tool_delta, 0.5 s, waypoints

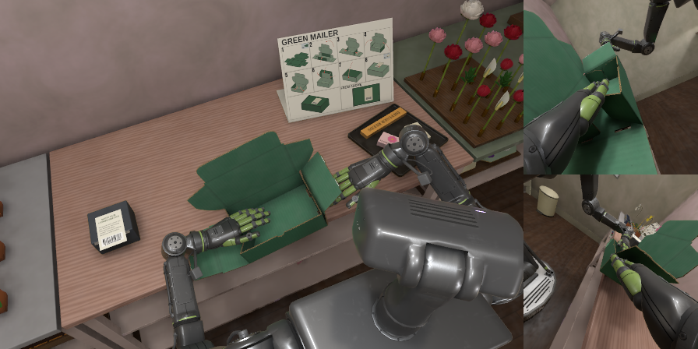R 216 868 558, -14 99 -4, -95 -14 -29, 28, tips 55 104 75, 26 140 101, 8 153 103, -18 145 98, -40 122 87. L -92 973 482, 60 80 11, -69 58 -43, 27, tips 52 -106 72, 27 -143 97, 5 -153 102, -17 -145 97, -40 -118 90. Base. Camera 1806, -5 80 60, 100 6 0

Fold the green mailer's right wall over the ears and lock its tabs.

R499504504502501500550t483402549i498467522m498459522r507399486l515425497 L499505512499502498501t497501503i500499500m499499500r500501501l500497498 B500500500
